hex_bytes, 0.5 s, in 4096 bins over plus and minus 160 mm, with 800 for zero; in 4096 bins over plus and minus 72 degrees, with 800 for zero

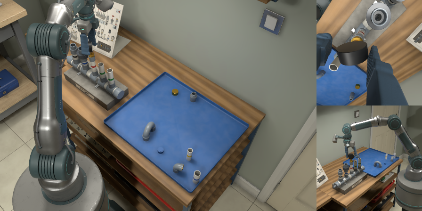R -295 937 1124, 0 100 0, 25 0 97, 65. Base. Camera 1209, 1 78 63, 100 -1 0

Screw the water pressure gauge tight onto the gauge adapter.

9317677FF80A8011C6484800800800
